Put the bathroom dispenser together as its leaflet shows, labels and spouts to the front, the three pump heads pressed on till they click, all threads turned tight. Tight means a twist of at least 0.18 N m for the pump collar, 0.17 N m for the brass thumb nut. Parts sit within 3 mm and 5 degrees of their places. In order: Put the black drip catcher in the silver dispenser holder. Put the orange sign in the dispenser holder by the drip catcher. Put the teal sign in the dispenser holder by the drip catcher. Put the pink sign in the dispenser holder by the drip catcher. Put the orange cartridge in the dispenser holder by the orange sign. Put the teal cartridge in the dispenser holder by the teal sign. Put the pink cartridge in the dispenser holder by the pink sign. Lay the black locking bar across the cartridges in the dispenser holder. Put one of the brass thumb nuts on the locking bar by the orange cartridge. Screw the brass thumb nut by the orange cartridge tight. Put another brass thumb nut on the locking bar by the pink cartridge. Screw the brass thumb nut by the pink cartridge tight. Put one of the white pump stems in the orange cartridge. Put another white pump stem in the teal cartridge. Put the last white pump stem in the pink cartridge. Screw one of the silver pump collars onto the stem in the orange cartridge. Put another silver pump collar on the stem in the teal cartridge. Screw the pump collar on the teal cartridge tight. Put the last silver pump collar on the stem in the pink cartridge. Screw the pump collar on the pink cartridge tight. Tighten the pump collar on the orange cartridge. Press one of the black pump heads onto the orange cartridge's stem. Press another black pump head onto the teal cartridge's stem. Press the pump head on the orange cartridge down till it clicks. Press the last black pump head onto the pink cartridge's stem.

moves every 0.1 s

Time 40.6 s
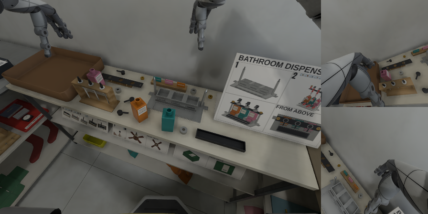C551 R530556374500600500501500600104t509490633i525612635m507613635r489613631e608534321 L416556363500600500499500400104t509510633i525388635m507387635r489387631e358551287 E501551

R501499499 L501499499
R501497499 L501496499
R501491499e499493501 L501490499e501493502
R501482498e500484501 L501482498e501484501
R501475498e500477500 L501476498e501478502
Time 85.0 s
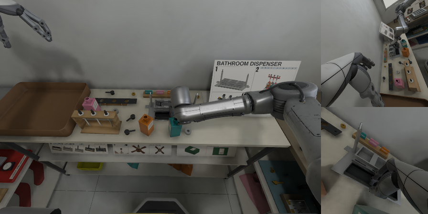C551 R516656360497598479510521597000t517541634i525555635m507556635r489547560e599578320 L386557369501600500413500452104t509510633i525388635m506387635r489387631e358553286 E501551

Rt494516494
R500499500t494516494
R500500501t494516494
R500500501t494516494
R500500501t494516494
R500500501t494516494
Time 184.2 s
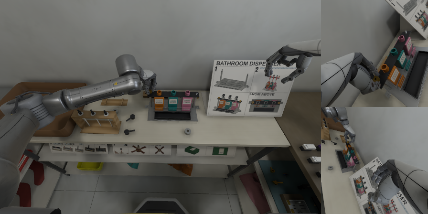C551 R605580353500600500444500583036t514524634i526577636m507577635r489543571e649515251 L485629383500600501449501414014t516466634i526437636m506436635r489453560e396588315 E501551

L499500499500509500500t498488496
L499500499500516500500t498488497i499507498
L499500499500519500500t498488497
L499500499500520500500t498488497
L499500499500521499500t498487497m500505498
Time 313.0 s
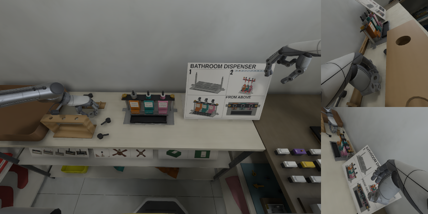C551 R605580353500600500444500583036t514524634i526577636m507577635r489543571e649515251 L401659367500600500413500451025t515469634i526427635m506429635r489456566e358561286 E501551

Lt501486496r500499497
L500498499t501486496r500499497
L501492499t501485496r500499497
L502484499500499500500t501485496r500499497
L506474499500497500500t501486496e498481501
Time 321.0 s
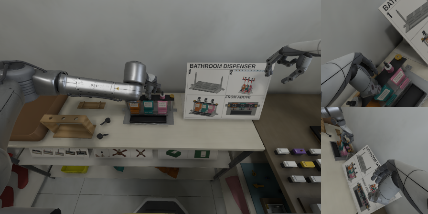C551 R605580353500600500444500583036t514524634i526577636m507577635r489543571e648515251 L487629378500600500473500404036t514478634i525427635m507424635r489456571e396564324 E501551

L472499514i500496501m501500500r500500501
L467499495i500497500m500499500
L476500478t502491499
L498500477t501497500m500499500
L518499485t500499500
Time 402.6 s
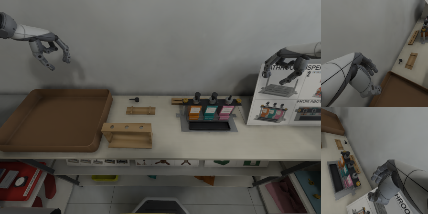C551 R605582353500600499444500583036t514524634i526577636m507577635r489543571e649515252 L404575364500600500451500413040t514477634i526421635m507421635r489457571e354512262 E501551

R500517499e499519502 L500517498e501519502
R500519498e499520502 L500519499e501520502
R500520498e500522502 L500521499e501522503
R500517499e500521502 L500517499e501521502
R500510499e499516502 L500510499e501516501
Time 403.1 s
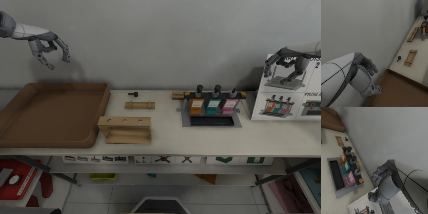C551 R605581353500600500444500583036t514524634i526577636m507577635r489543571e649514251 L404574364500600500451500413040t514477634i526421635m507421635r489457571e354511262 E501551

hold
hold
hold
hold
hold
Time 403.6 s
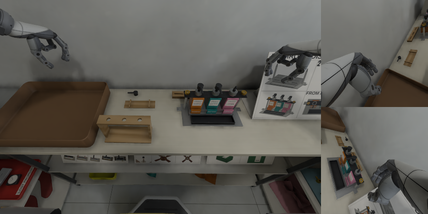C551 R605580353500600500444500583036t514524634i526577636m507577635r489543571e649515251 L404573364500600500451500413040t514477634i526421635m507421635r489457571e354512262 E501551

E492494
E470479
E445462
E432453
E442459
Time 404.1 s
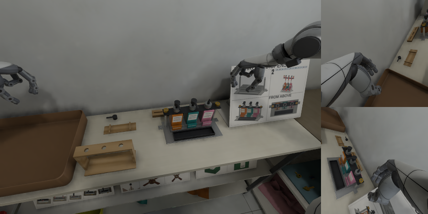C542 R577583371500600500428500569036t514524634i526577636m507577635r489543571e641518281 L378576338500600500471500404040t514477634i526421635m507421635r489457571e351515228 E489542

L500499499
hold
hold
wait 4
Rt500499501i500502501
Rt498492502i498511502m499492496
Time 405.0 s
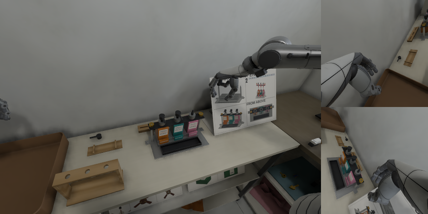C538 R564584376500600500422500562037t514524634i526578636m507577635r489543571e636519292 L369577327500600500479500402040t514477634i526421635m507421635r489457571e352516215 E484539

Rt497480502i496523502m499474475
Rt496473499i494526499m500473459
Rt496475497i494522496m502484459
Ri495512496m501495475
Ri497506498
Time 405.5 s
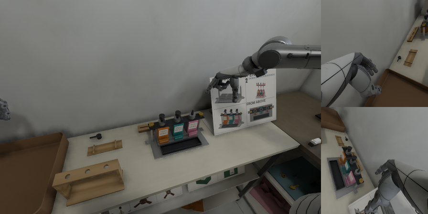C538 R564584376500600500422500562071t509492633i518610635m507548587r489543571e636519292 L369577327500600500479500402040t514477634i526421635m507421635r489457571e352516215 E484539

Rm500499494
Rm500500496
R499497499500501500500t501504501i500493502 L500498498
R496487499499507501500t501508501i500489502 L499492494500501500500
R490475499498515502500t502510501i500488501 L498484490500503500500
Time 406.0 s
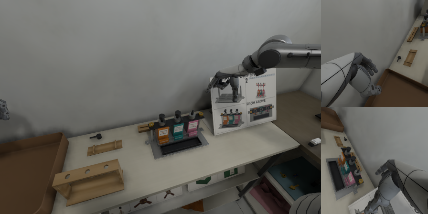C539 R563582376499600499425500566066t509494634i517606636m507547581r489543571e636519292 L369576326500600500478500402040t514477634i526421635m507421635r489457571e352516214 E484539

R480467498497523503500t502510500i500489500 L496476485500504500500
R469467497497529504500t502510500i500491500 L495471483500504500500
R457478496498532505500t502510500i500490500 L495472484499504500500
R449492496498531506500t502510500i500490500 L495477486499504500500
R446506497498528506500t502510500i500490500 L496487490499503500500
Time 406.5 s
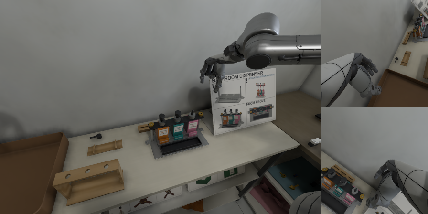C538 R548570376491600496462500592043t512509634i517590636m507547581r489543571e631516300 L367564319500600500472500404040t514477634i526421635m507421635r489457571e353516207 E484539

R446515496499524505500t502510500i500491500 L498496492499502500500
R447521496500520504500t502509500i500495500e462498547 L499499495
R449524496500518504500t501503500e457500547
R449526495500516503500t499503499i500491498m500500499e452504547
R450527495501515503500t500498500i500497500e449509545
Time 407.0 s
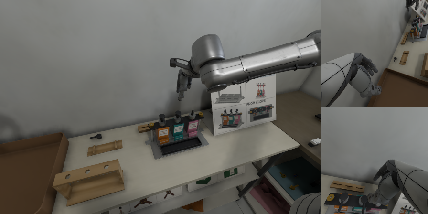C538 R516581374483598500504501600025t514521634i517578635m507547580r489543571e610516324 L366562316500600500470500405040t514477634i526421635m507421635r489457571e353516205 E484539

R449526496501513503500t500501500e445512542
R450526495501512503500t500504500i500497500e442513537
R450526495501511502500t501514498i501487497m500500498r500500498e440516533
R450527495501509502500t500501500i499501500m500500501r500500501e439518528
R450526496501508502500r500500501e440518522
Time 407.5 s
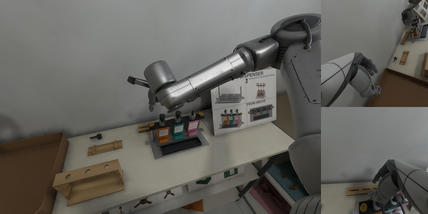C538 R491595372479598505524500597013t515529633i517569634m507547579r489544570e579523343 L366562316500600500470499405040t514477634i526421635m507421635r489457571e353516205 E484539

R450526496501507502500t499495501e440519517
R451526496500505501500
R451526496501504501500
R450526496501503501500
R450525497501503501500e445524500
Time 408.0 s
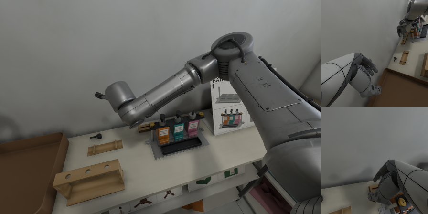C538 R461611370478597508535500594022t514524634i516577636m507547581r489544571e547535348 L366562316500600500470499405040t514477634i526421635m507421635r489457571e354516205 E484539

R451526497e447523496
R451526496501502501500e447526492
R451526496501502502500e447528488
R452526497501503502500e449527485
R459524497501503502500e455525483
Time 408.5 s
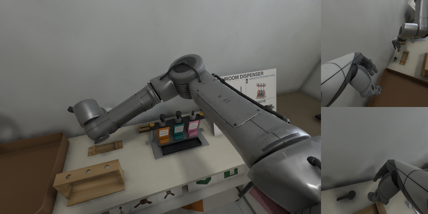C538 R433626368478597509539500592022t514524634i516577636m507547581r489544571e519548343 L367562316500600500470500405040t514477634i526421635m507421635r489457571e354516205 E484539

R466521498501503501500
R476515499501503501500
R485511499
R494504500501501501500
R500500500
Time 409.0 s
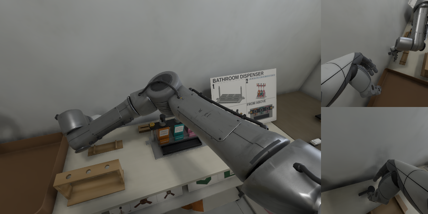C538 R421634367478597511543500590022t514524634i516577636m507547581r489544571e506556336 L367562316500600500470500405040t514477634i526421635m507421635r489457571e354516205 E484539

hold
R502499500500500501500
R501500500
R501505499
R502511498
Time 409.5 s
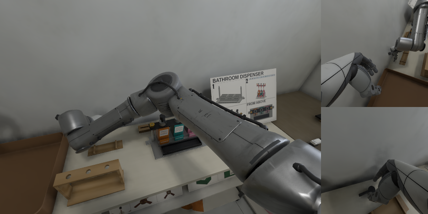C538 R421634367477597511544500590022t514524634i516577636m507547581r489544571e506557336 L367562316500600500470500405040t514477634i526421635m507421635r489457571e354516205 E484539

R502513498
R502511498
R501508499
R501507500
hold
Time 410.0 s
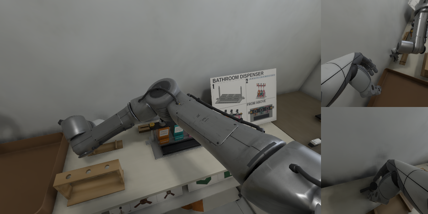C538 R421641367477597511544500590022t514524634i516577636m507547581r489544572e505562336 L367562316500600500470500405040t514477634i526421635m507421635r489457571e354516205 E484539

hold
hold
Rt500504500i500495500
Rt501505500i500494500
Ri500493500
Rt501505500i500493500
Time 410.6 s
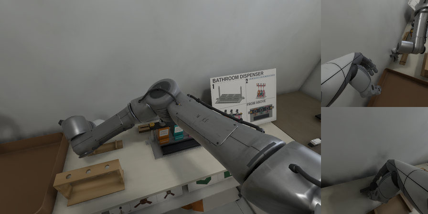C538 R421641367477597511544500590015t515528634i516572636m507547580r489544571e505562336 L367562316500600500470500405040t514477634i526421635m507421635r489457571e354516205 E484539

Rt501504500i501493499
Rt501504500i501492499
Rt500504500i500495499
Rt500506499i500493498m500500499r500500499
Rt501513496i502486495m500500497r500500497
